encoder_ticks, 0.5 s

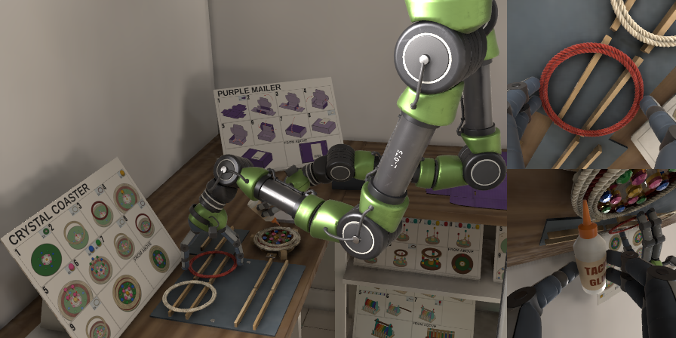R joints -16 -16 113 -22 -39 -71, 534 -55 866, 64 64 -42, -61 76 23, 26, tips 0 -21 145, 12 22 147, -12 22 147. L joints -14 13 92 -28 -76 -135, 586 143 809, -1 0 -100, 86 51 -1, 113, tips 0 65 146, 12 -65 147, -12 -65 146. Torso joints 598. Base. Camera -30 1235 1546, 38 -84 -38, -92 -39 -5
1867,1867,3339,1795,1608,1240,26,0,-21,145,12,22,147,-12,22,147,1887,2194,3094,1734,1178,509,113,0,65,146,12,-65,147,-12,-65,146,598,0,0,2048

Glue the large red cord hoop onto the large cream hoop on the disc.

1865,1867,3342,1792,1605,1243,11,0,-14,143,12,15,145,-12,15,145,1796,2169,3215,1701,1053,538,99,0,55,147,12,-57,148,-12,-56,148,598,0,0,2048
